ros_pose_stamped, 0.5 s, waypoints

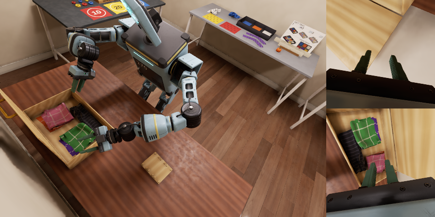R 586 -60 304, 51 1 -86, 86 0 51, 22. L 733 182 234, 81 -52 -27, 40 83 -39, 46. Base. Camera 868 588 1005, -57 -29 -76, -63 75 19
right_pose: {position: {x: 0.5858, y: -0.0602, z: 0.3045}, orientation: {x: 0.680, y: 0.685, z: 0.189, w: 0.182}}
right_gripper: {position: 0.0221}
left_pose: {position: {x: 0.7328, y: 0.1822, z: 0.2337}, orientation: {x: 0.060, y: 0.795, z: -0.285, w: 0.533}}
left_gripper: {position: 0.0460}
base: {forward: 0.0000, left: 0.0000, turn_left: 0.000}

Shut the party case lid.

right_pose: {position: {x: 0.6044, y: -0.0788, z: 0.4038}, orientation: {x: 0.666, y: 0.665, z: 0.234, w: 0.243}}
left_pose: {position: {x: 0.8334, y: 0.1740, z: 0.2457}, orientation: {x: 0.297, y: 0.693, z: -0.285, w: 0.592}}
base: {forward: 0.0000, left: 0.0002, turn_left: 0.000}
